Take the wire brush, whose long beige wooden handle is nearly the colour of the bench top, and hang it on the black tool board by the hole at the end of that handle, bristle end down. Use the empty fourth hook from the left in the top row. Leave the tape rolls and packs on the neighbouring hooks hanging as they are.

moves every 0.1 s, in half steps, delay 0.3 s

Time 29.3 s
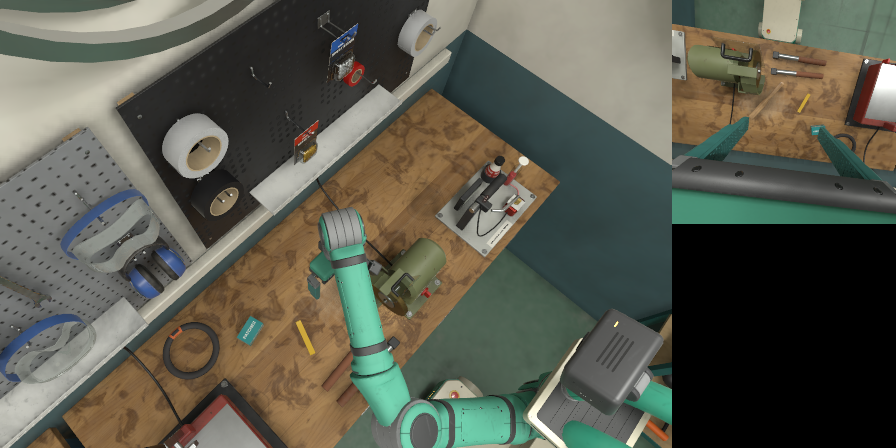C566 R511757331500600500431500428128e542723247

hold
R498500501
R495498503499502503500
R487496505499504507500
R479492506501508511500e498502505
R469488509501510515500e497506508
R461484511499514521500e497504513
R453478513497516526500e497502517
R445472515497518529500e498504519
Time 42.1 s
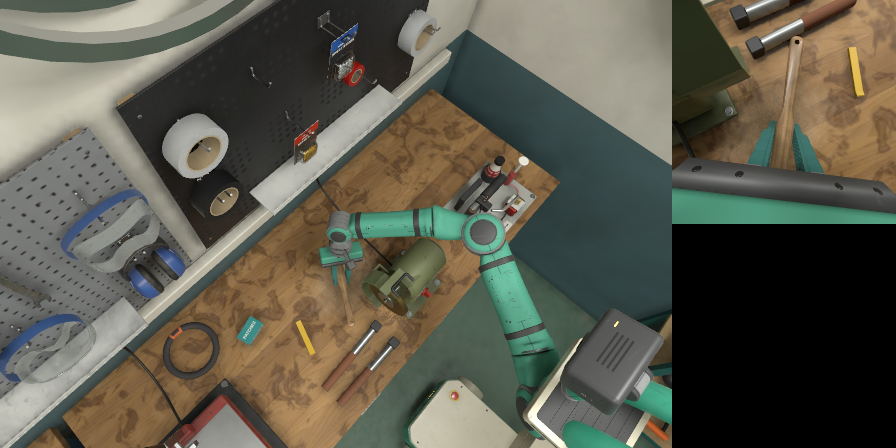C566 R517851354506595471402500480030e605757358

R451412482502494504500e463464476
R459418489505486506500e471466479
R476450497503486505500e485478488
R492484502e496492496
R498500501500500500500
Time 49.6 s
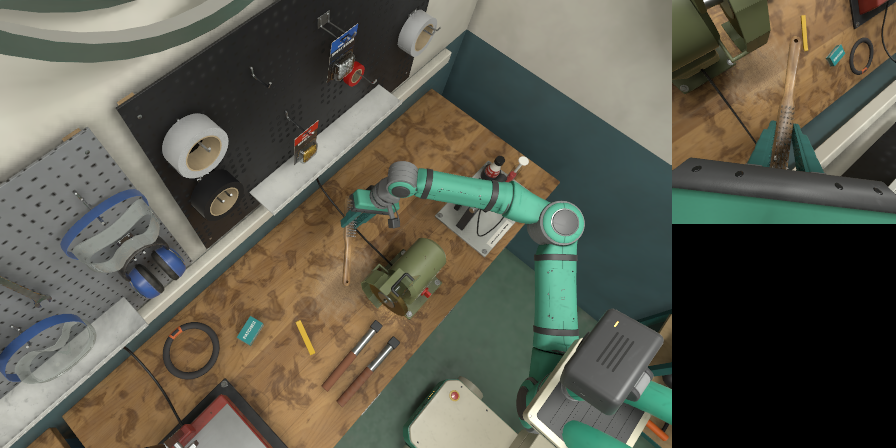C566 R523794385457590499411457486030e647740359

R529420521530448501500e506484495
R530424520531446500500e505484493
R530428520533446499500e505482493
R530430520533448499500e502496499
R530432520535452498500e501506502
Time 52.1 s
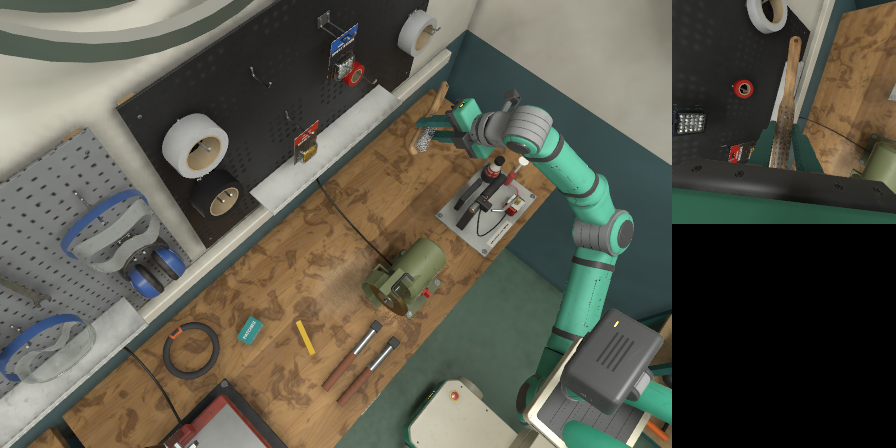C566 R564712411451568555567569474030e668728349

R522470512538464469500e504518507
R518474513537466468500
R517472512537466468500
R510476515534468469500
R503476519529472474500
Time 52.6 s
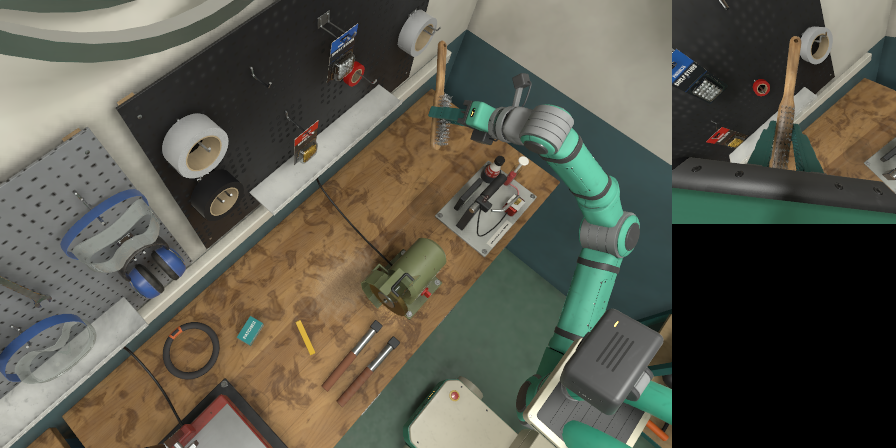C566 R570705414450562561584551518030e671729349

R489476523523480479500
R482474527516486487500
R477476530510492493500
R476478528e468480498
R483486515
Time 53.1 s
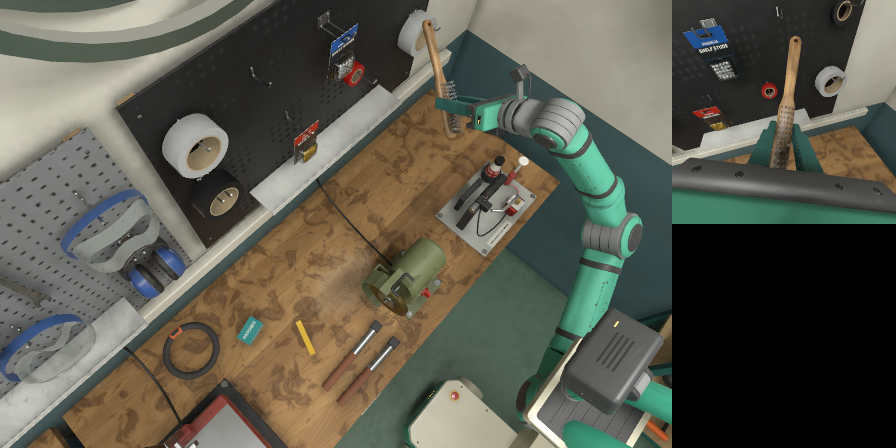C566 R570698419449557564585521549030e668727349

hold
hold
hold
hold
R496496506
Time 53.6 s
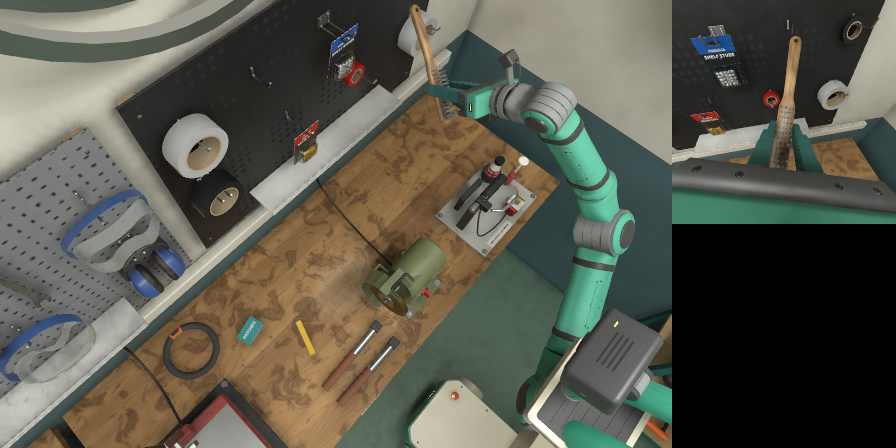C566 R566695423448556565584518552030e664725349

R493490513
R488482520e465496506
R483478524502500499500e452500511
R478478527
R480476526
R480478523
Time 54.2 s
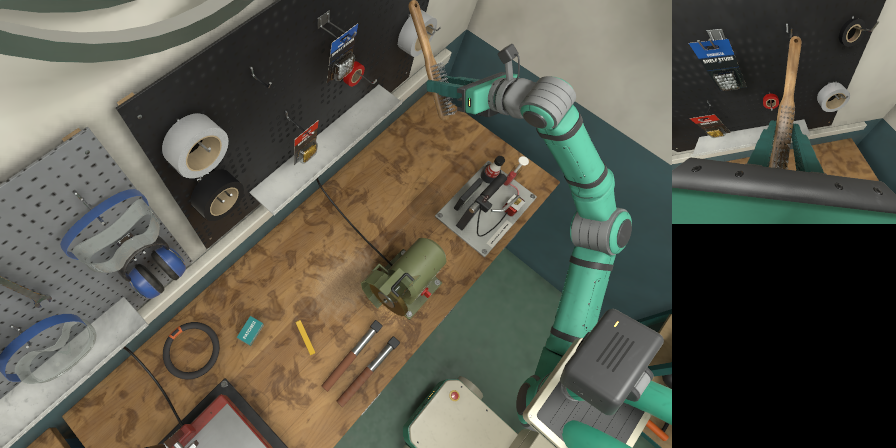C566 R564691427448556564584517552030e657724350

R483484520
R487488513
R488494511
R490498507
hold
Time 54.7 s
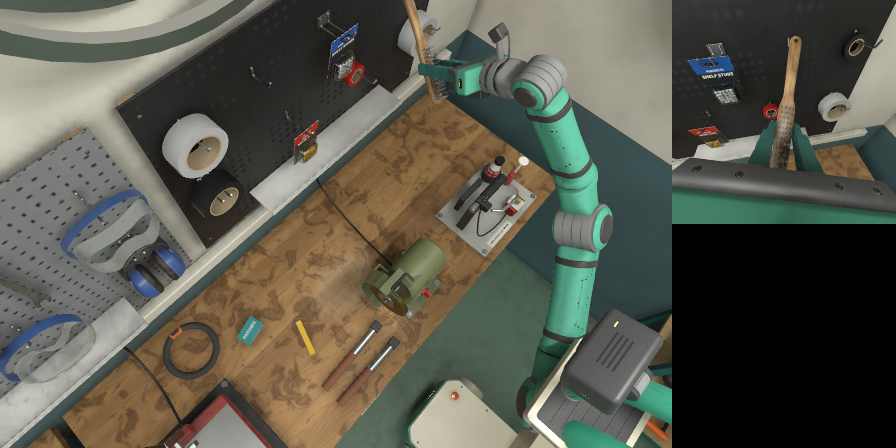C566 R559687433448556565584517552030e647720349

R499502503
R497506504
R497508504
R496506502
R497508504
